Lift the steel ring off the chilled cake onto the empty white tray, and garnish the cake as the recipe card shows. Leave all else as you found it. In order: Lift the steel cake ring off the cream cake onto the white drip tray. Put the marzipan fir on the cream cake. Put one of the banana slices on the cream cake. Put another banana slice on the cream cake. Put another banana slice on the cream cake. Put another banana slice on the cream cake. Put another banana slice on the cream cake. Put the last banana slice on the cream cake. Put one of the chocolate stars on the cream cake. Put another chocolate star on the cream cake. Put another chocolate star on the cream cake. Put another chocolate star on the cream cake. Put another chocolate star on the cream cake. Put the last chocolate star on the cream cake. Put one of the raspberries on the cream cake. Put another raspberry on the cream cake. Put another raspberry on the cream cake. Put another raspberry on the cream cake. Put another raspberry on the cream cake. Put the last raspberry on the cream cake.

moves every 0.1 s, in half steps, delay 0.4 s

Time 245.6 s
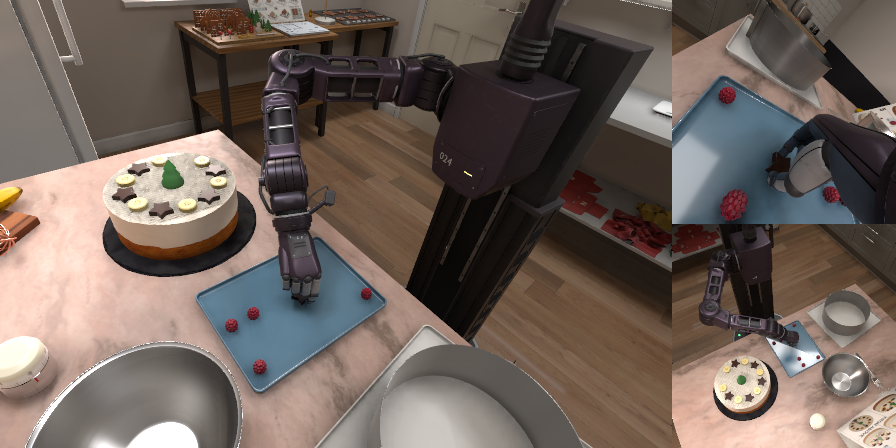C541 R497630348501600497533496406010t513523604i513556605m505537558r492534552l482533547e482569434

R474398527500520500500
R451392547500526500500
R436404563500526500500
R426414573501526499500
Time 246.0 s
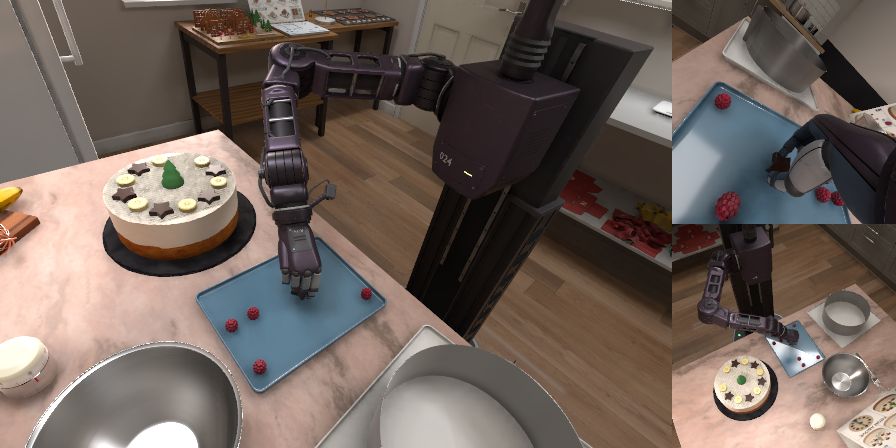C541 R497627348501600497533496406010t513523604i513556605m505537556r492534550l482534546e482566435

R422418575500528500500e512466579
R419428578501530501500
R415440582501532501500
R411458586501536499500
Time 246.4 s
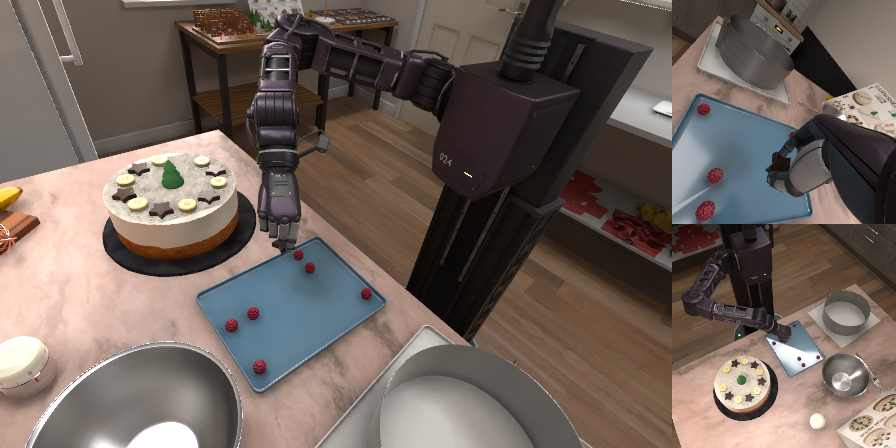C541 R486606358501600496515496401010t513523604i513556605m505537555r492535550l482534546e482556446

R405474589501538499500e518498562
R404488591501540501500
R404496591501540501500
R405498592501540501500
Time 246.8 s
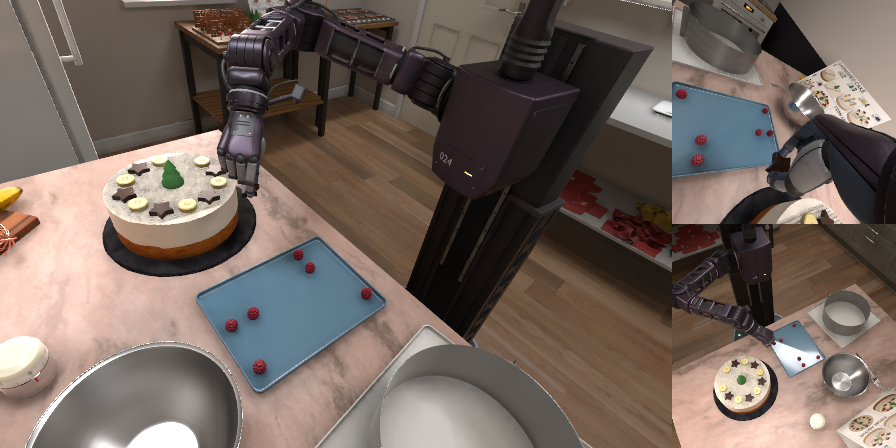C541 R468592374500600496494496400010t513523604i513556605m505537555r492535550l482534546e484551462

R404500591501540501500
R402500592501542501500e509504522
R409500585501538501500e507498513
R443498556501526501500e504498507
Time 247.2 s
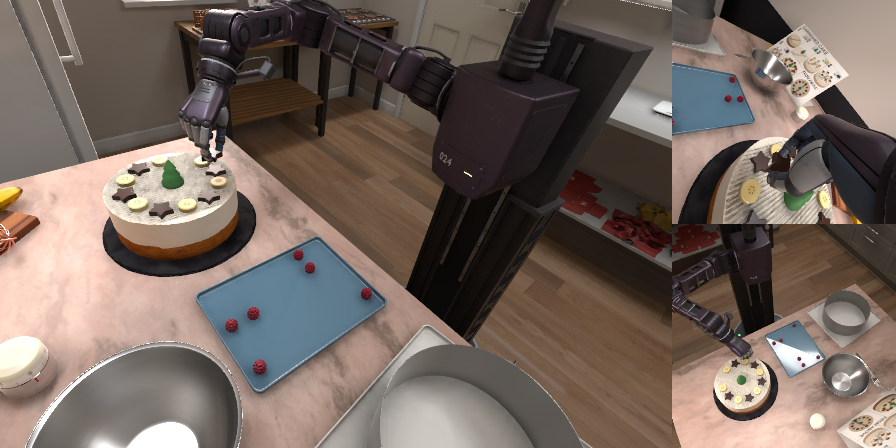C541 R449590392500600496467496406010t513523604i513556605m505537555r492535550l482534546e488552473

R478498523e500502503
hold
hold
hold
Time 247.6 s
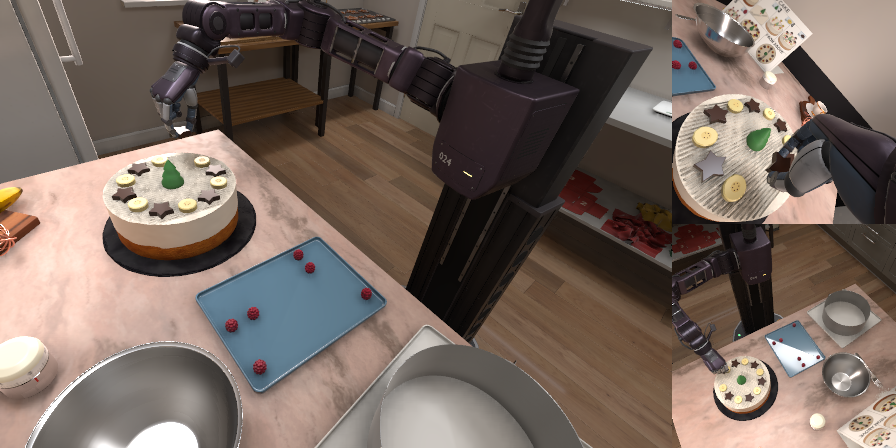C541 R430590410499600497443497418010t513523604i513556605m505537555r492535550l482534546e489553478

R503498497
hold
R501498496
hold
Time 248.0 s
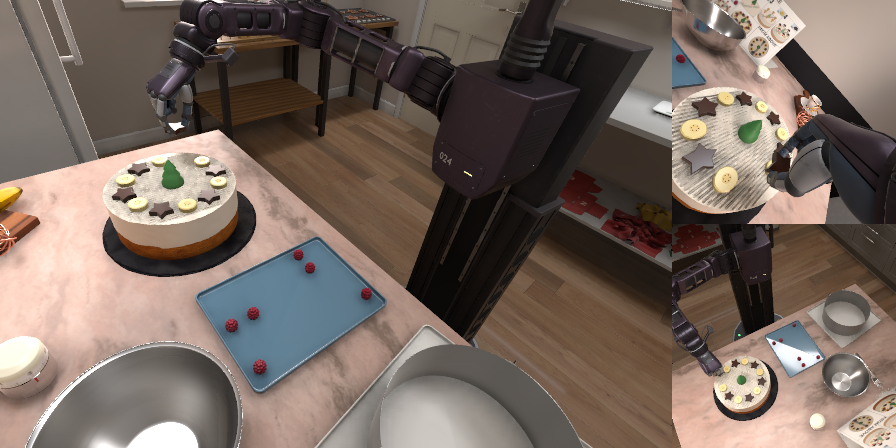C541 R428590412498600498441497419010t513523604i513556605m505537555r492535550l482534546e489553478

R503498497
hold
hold
hold
R504526501499500501500
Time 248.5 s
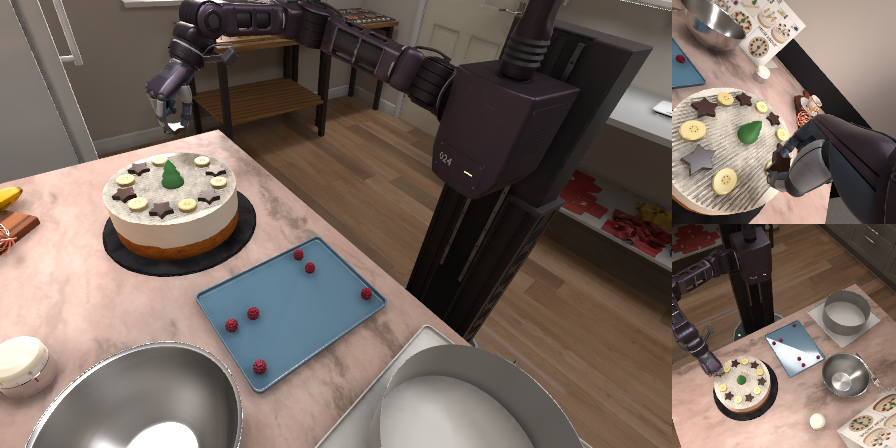C541 R428590411498600498441497419010t513523604i513556605m505537555r492535550l482534546e489553478

R504554504
R504574504
R503570500
R503554497500502500500
R503532497t501504499i500496499l500500499
R503512500t500501500i500499500l500500499
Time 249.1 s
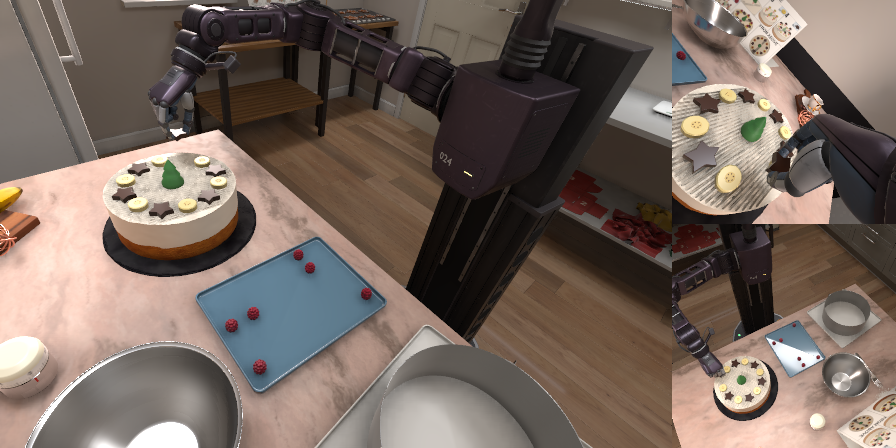C541 R428595411498600497441496419010t513523604i513556605m505537555r492535550l482534546e489555479

R503504500t500499500i500501500l500500501
Rt500497500i500503500l500500501
Rt500497500
hold
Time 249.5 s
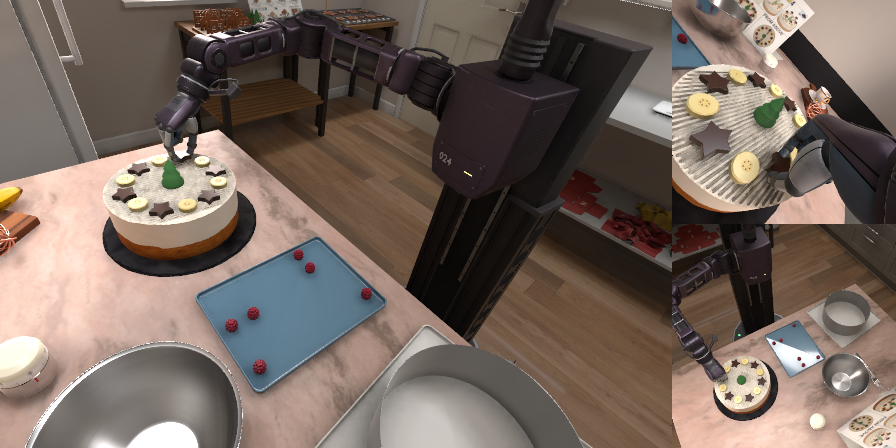C541 R428606411498600497441496420010t513523604i513556605m505537555r492535550l482534545e489559480

Rt500498500m500500503r500500502l500500501
Ri500501500m500500505l501499502
Rm500500505l501499503
Rm500500504r500500502
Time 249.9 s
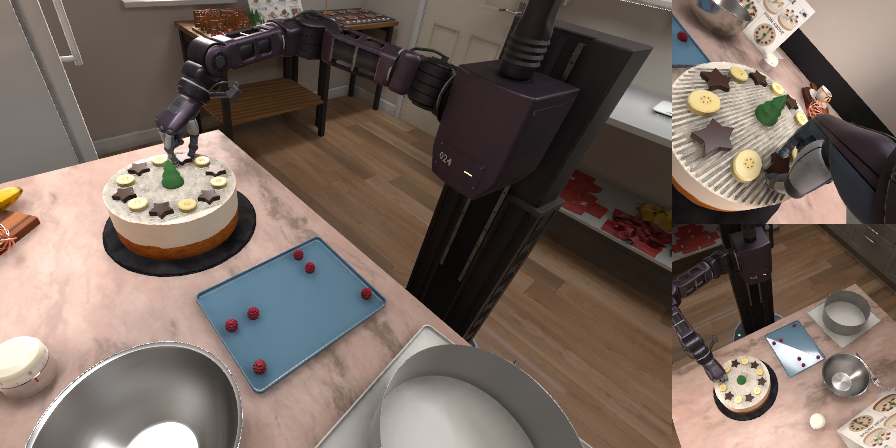C541 R428607412498600497441496420014t513521605i513558605m505537555r492535550l481534546e489560480

Rm500500502
Rr500500502l500500501
Rl500500501
Rm500500501r500500502
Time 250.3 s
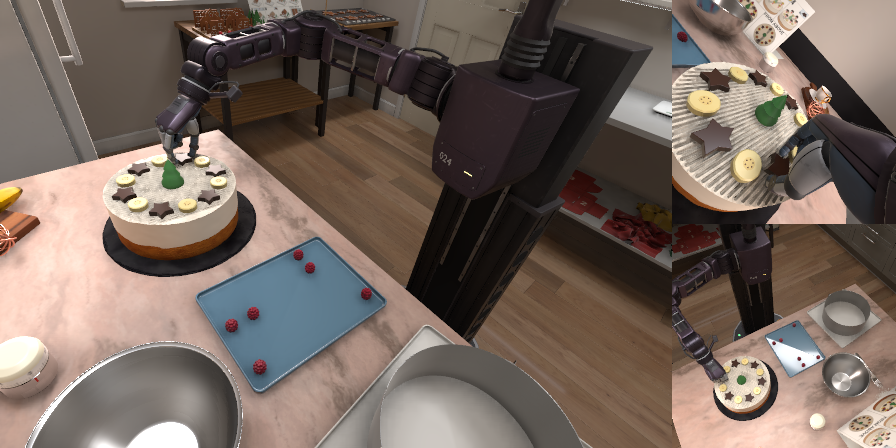C541 R428607412498600497441496420017t512519604i513560605m505536561r492535552l482533548e489560480

hold
hold
R501500501r500499501
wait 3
R504478499
R506454497
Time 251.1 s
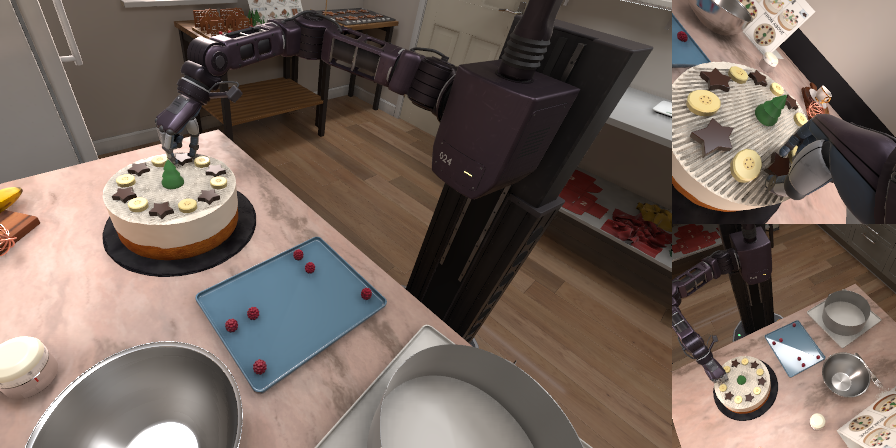C541 R428607412498600497441496420017t512519604i513560605m505536562r492534555l482533550e489560480

R514426491500498500500e506470500
R527414481500496500500e507464498
R557434461500492500500e507470501
R587466439500488500500e506480503
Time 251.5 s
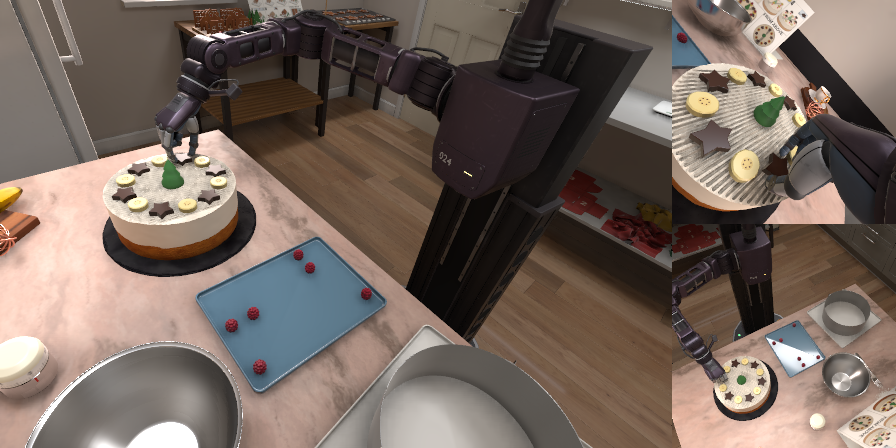C541 R428604412498600497441496420017t512519604i513560605m505536562r492534556l482533550e489560480

R604490428500484500500
R608498423500484500500
R606500425500484500500
R608502423500484500500e493480473
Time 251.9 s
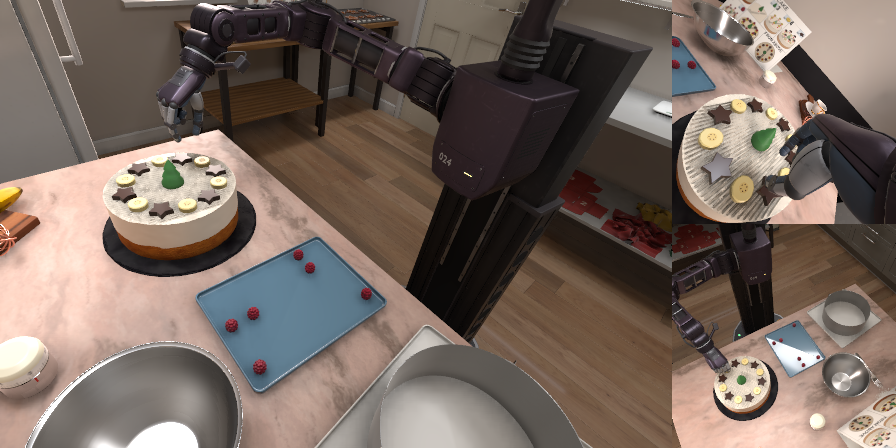C541 R436591406498600497444496417017t512519604i513560605m505536562r492534556l482533550e490554480

R608510423500484500500e491476463
R604522425501484499500
R599542429501484499500
R592560434500486500500t500499500
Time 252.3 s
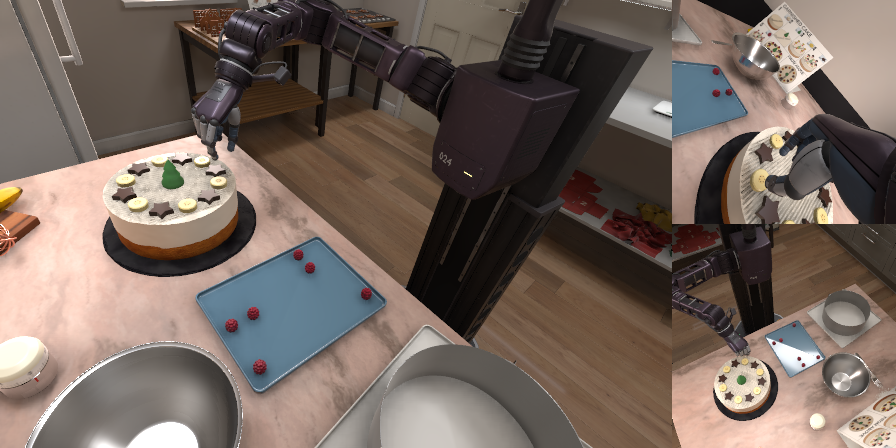C541 R457590392498600497453496412017t513519604i513560605m505536562r492534556l482533550e490551478

R585576438499488499500
R580584444499488499500
R576592445499488499500
R570586451500490500500e482544427
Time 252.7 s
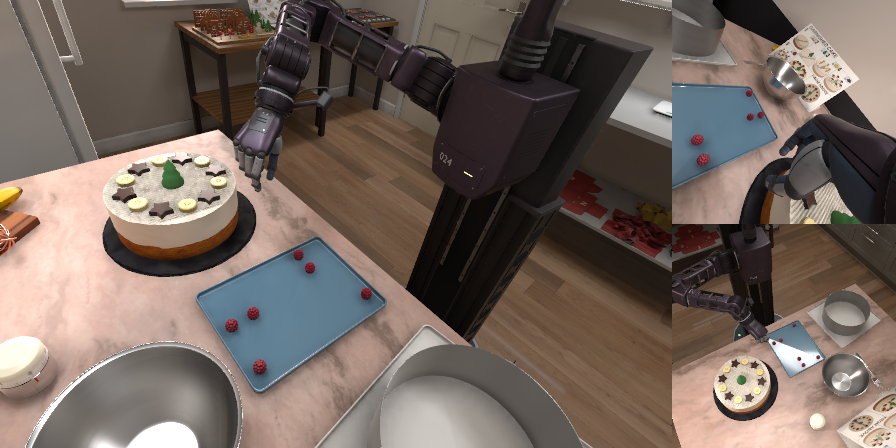C541 R477596377498600497463497407017t513519604i513560605m505536562r492534556l482533550e487547469

R548556468500494500500e489528453
R521522487e497510480
hold
hold
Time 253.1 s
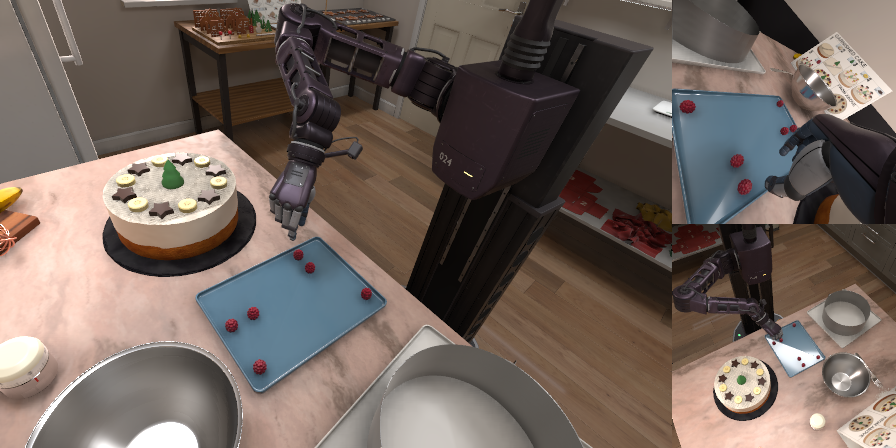C541 R493613366499600497470497405017t512518604i513560605m505536562r492534556l482533550e483553455

hold
hold
R507520496
R514540494
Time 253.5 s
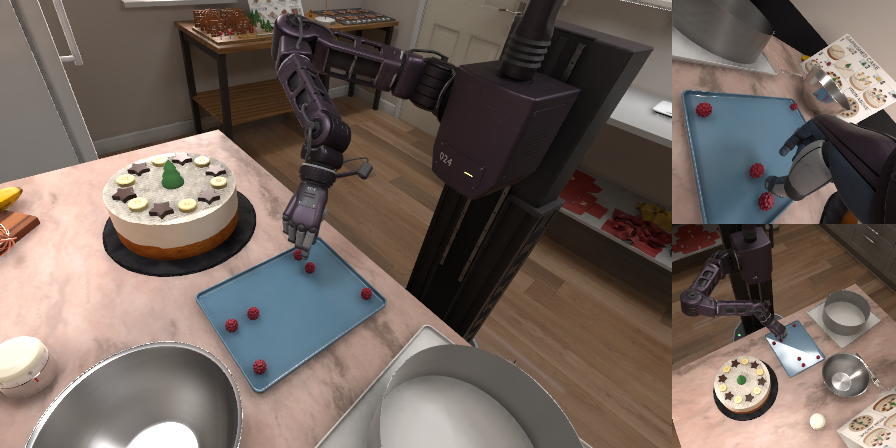C541 R497618364499600497472497404017t512518604i513560605m505536562r492534556l482533550e482556449

R514550494
R508546497
R504532499
R501518499t500505500i499496500
R501508499
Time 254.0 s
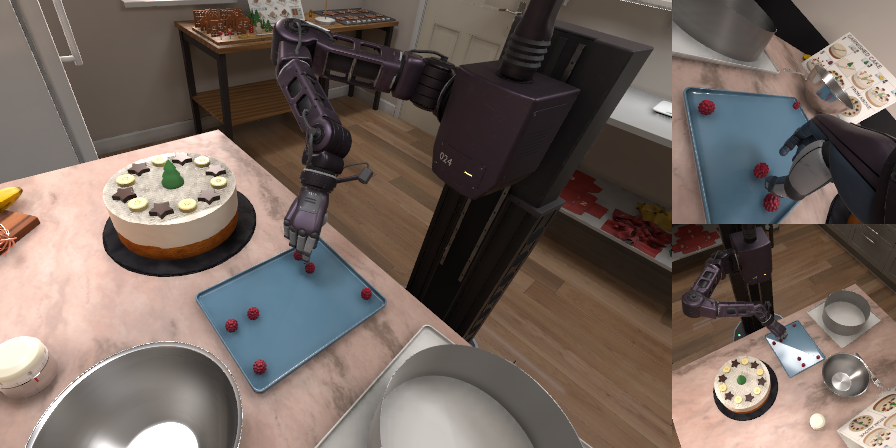C541 R498622363499600497472497404017t512518604i513560605m505536562r492534556l482533550e481559448

Rt500505500i500496500
Rt500504500i500495500
R503498500t500504500
Rt500504500i501495500
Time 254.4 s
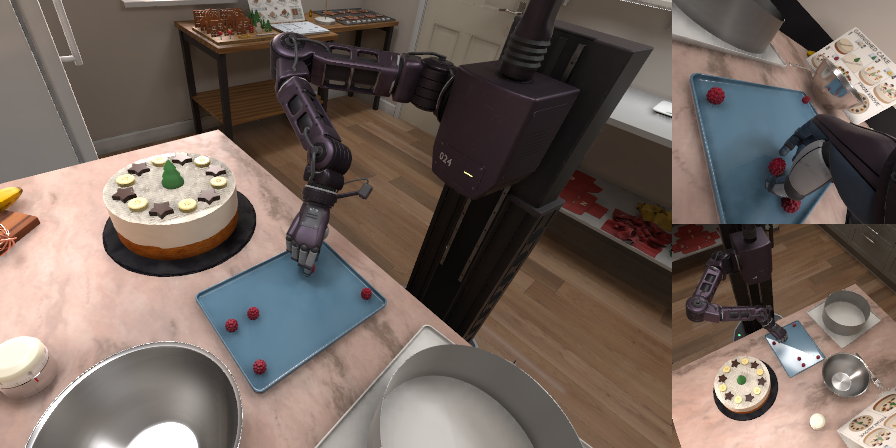C541 R499629363499600497472497404016t512519605i513559605m505536562r492534556l482533550e481565446

Rt500501499i500498499
Rm500500499r500500499
Rr500500498l500500499
Rt500502500m500500498
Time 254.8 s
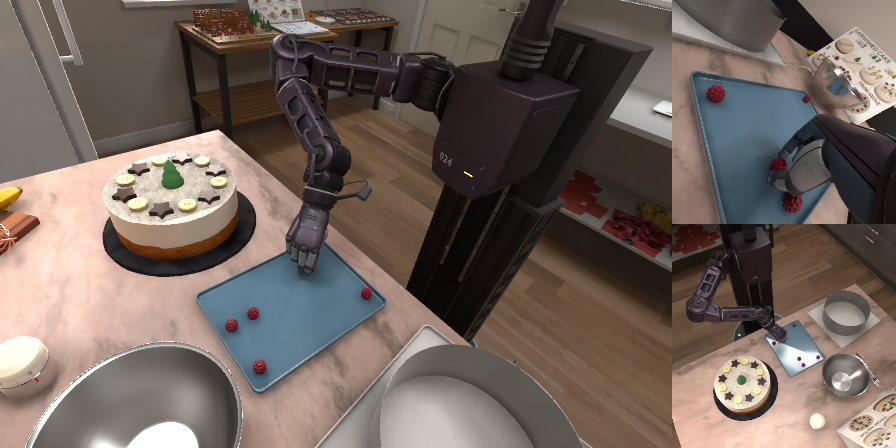C541 R498630363499600497472497404008t513524605i513555605m505536562r492534556l482533550e481565446

hold
hold
R503482500
R500458500499502501500i500499500
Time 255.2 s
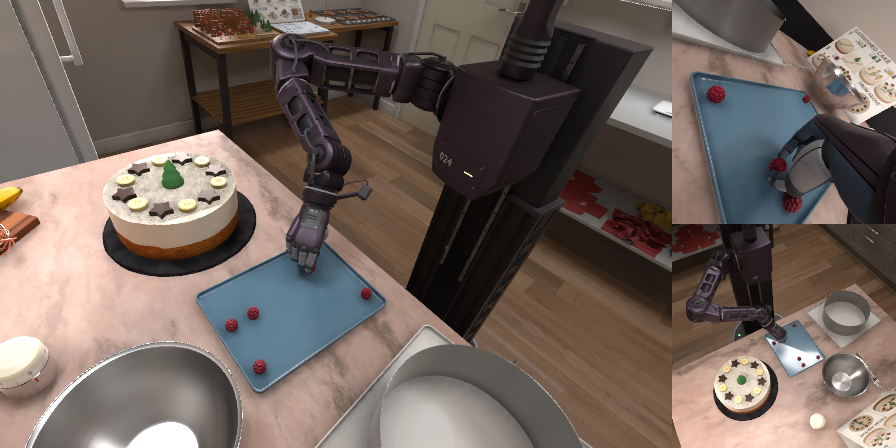C541 R498630363499600497472497404008t512524604i513554605m505536562r492534555l482533550e481565446

R487422507499510501500e507442518
R471396519500518500500
R447388532500520500500
R428396542500520500500
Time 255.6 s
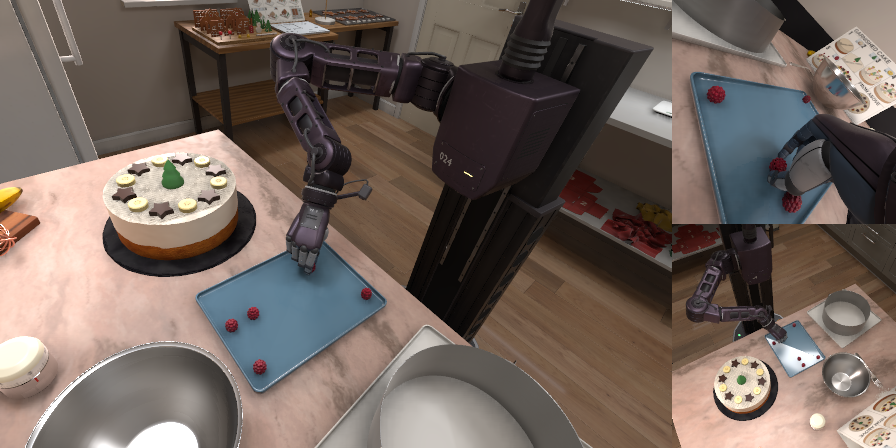C541 R499629363499600497472497404008t512524605i513554605m505536561r492533554l482533549e481564446

R416404549500522500500
R410412552500524500500
R402430555500528500500
R395448560500530500500e516490546
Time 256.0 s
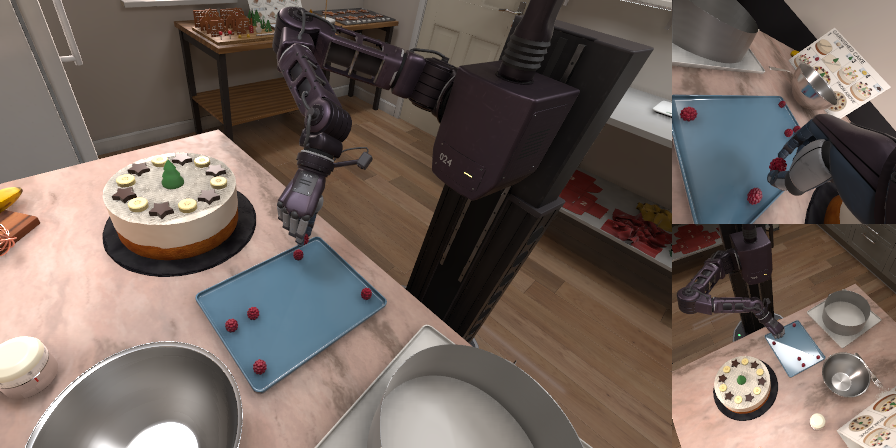C541 R493611366498600496463496407008t512525605i513554605m505536561r492533554l482533549e483552453

R388468564501532501500t501502500
R385482564501534501500
R382494567501538501500
R384500565500538500500t500502499i500498500
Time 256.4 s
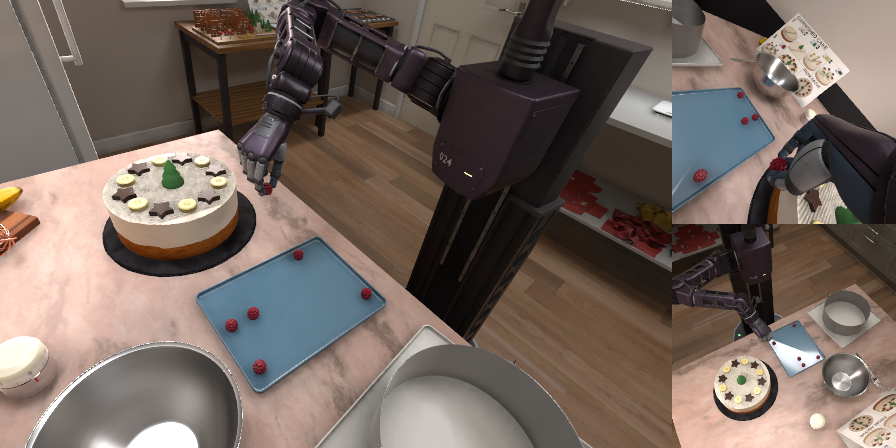C541 R474593377498600496448496415008t512525605i513554605m505536561r492533554l482533549e487547466

R384500565500538500500e499506501
R382500567501536501500e496502490
R384500565501536501500e491504480
R391500561501534501500e488508472
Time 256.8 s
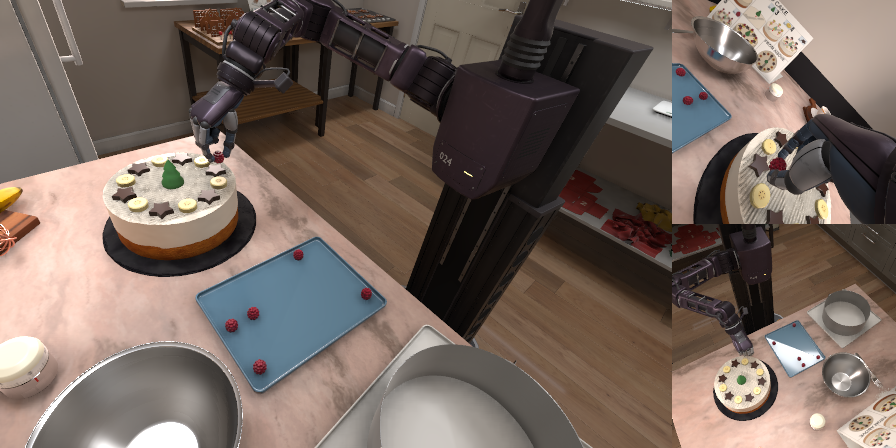C541 R451589390497600497430496429008t513525605i513554605m505536561r492533554l482533549e488548472

R428500539500524503500
R472500515
hold
hold
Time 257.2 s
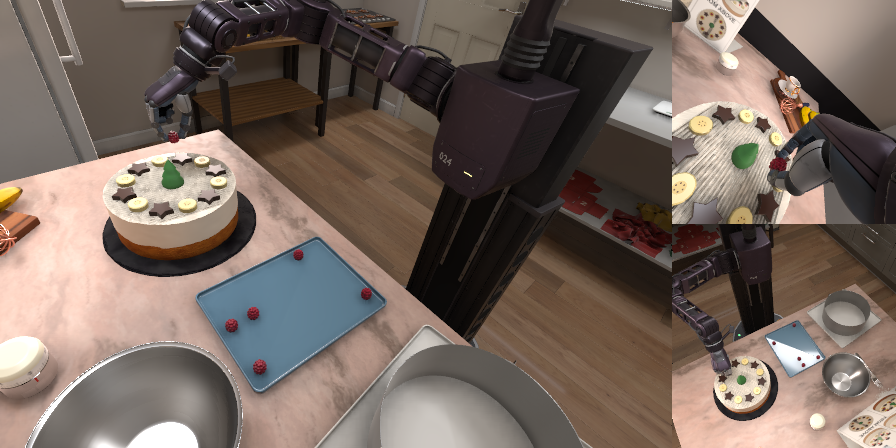C541 R427589403498600498414497449008t513525604i513554606m505536560r492533554l482533549e488549471

R503498497501500501500
R503512497
R503536497
R503556497
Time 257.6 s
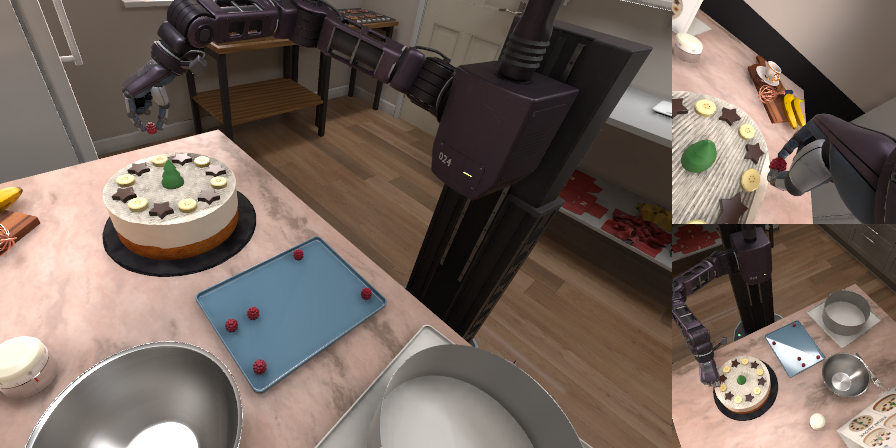C541 R417589408497600498409496458008t513525604i513554606m505536560r492533554l482533549e487550468

R501562499t500501500
R503550500
R503534500
R504518499t500501500i500499500
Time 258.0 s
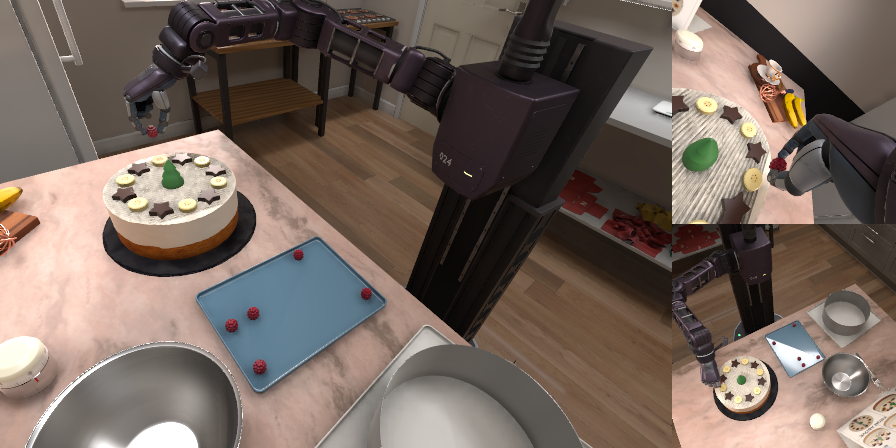C541 R417592408496600498409496458008t513525604i513554606m505536560r492533554l482533549e486551468

Ri500501500
R503500500t500498500i500502500
Rt500496500i500504500
Rt500495500i500505500
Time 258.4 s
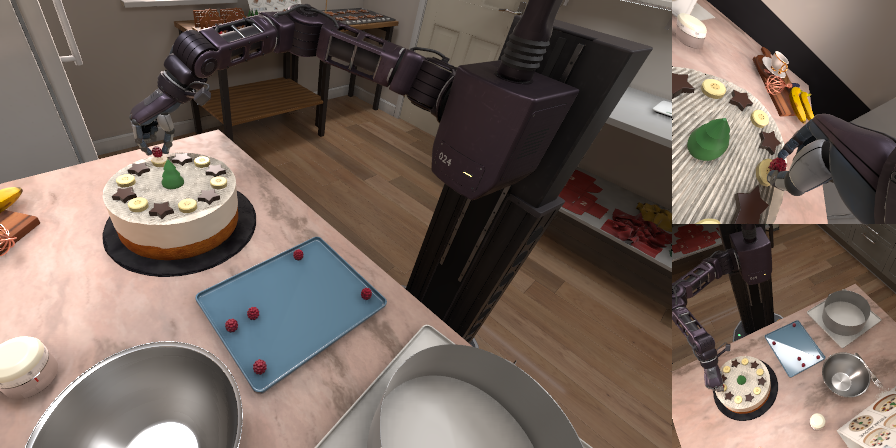C541 R417603408496600498409496458008t513525604i513554605m505536560r492533554l482533549e485555469

Rm500500501r500500501
Rl500500501
Rm500500501
Rm500500501r500500501
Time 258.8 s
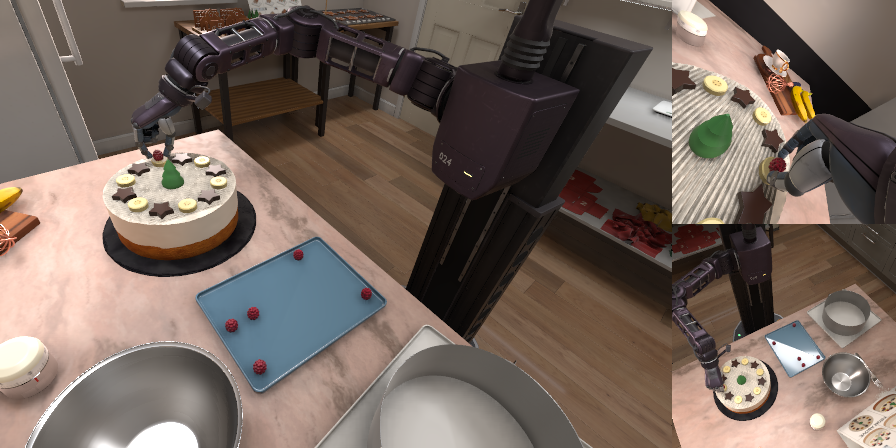C541 R417604408496600498409496458011t513523605i513556606m505536560r492533554l482533549e485556469

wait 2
R503480497l501500500
R506458497501498499500
R522436488501494499500e507468501
R544428478500490500500
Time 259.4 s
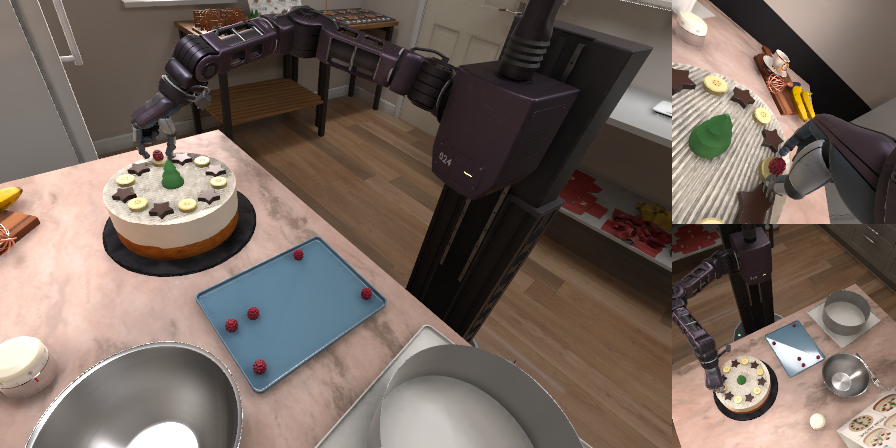C541 R417604408496600498409496458016t513519605i513560606m505536562r492533555l482533550e485556469

R576448462501482501500
R601478450500474500500
R614496443500470500500
R617498443500470500500e507492513
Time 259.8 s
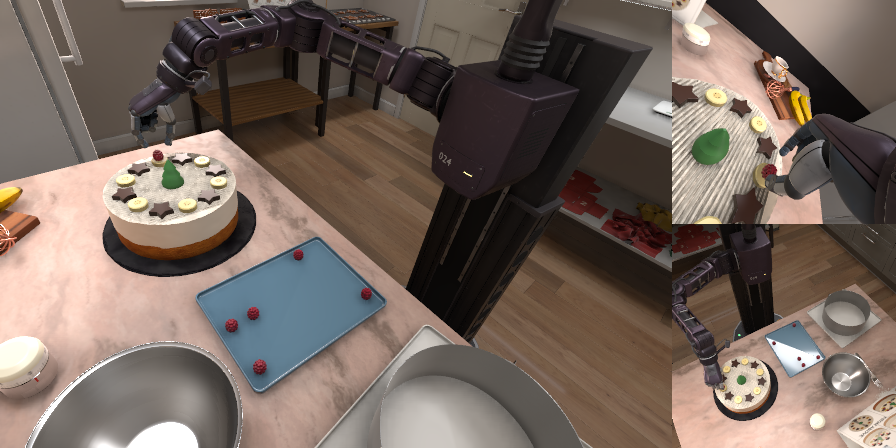C541 R420595407497600499410497456016t513519605i513560606m505536562r492533555l482533550e486553469

R618500442501470499500e506486503
R618502442500470497500e503486494
R617506440500468497500e498490487
R615512442500470497500t500499500e494492480
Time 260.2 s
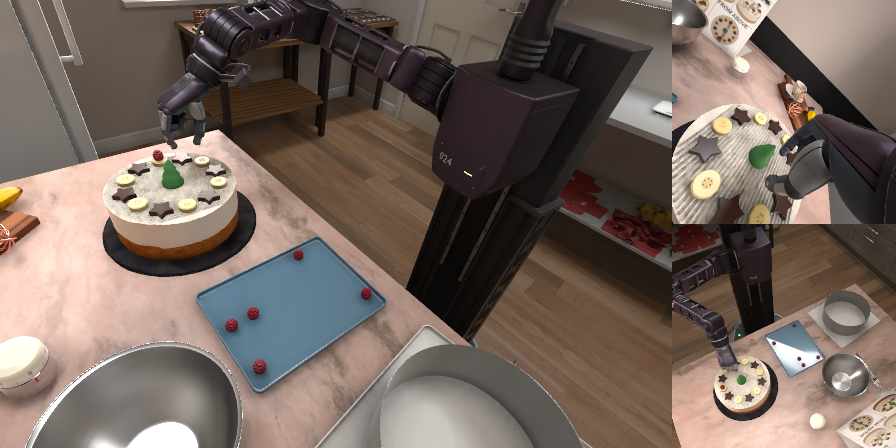C541 R439590397496600498419496441016t513519605i513560606m505536562r492533555l482533550e488549473

R610530445500470497500e491498472
R604552448499472499500e487508465
R590576456500476500500e482522461
R580592461500480500500t500499500e478534456
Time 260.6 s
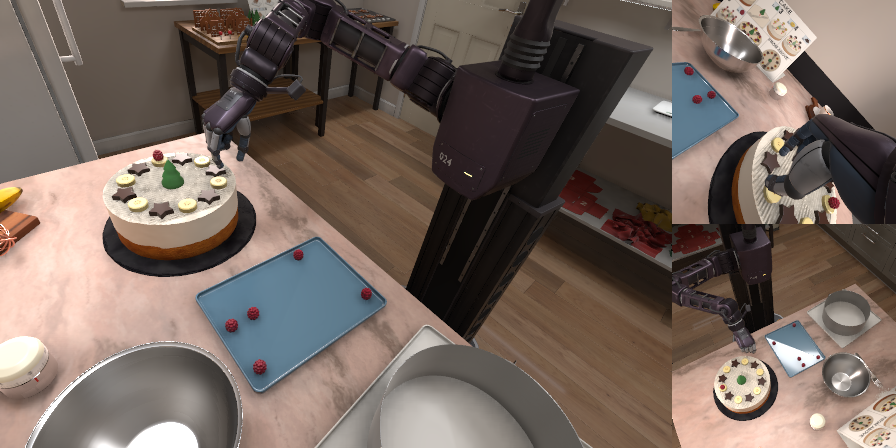C541 R462591386497600498433497425016t513519605i513560606m505536562r492533555l482533550e489547472

R569600466500482497500e478544456
R560598469499484499500e480550458
R541566481500490500500
hold
